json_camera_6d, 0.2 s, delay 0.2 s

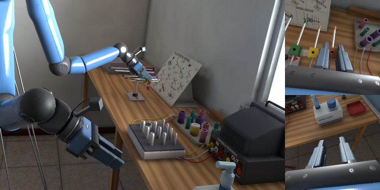R -64 154 741, 73 59 34, 16 33 -93, 34. L 34 -95 1656, 66 60 45, 30 34 -89, 21. Base. Camera 610, 12 -94 -31
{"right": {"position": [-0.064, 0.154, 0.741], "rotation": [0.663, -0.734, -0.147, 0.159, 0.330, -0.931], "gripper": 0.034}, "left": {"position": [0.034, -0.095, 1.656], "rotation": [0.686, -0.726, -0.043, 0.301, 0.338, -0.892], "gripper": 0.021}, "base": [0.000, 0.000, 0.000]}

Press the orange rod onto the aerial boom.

{"right": {"position": [-0.064, 0.154, 0.741], "rotation": [0.663, -0.734, -0.147, 0.159, 0.330, -0.931], "gripper": 0.034}, "left": {"position": [0.032, -0.082, 1.659], "rotation": [0.687, -0.726, -0.043, 0.301, 0.337, -0.892], "gripper": 0.000}, "base": [0.000, 0.000, 0.000]}
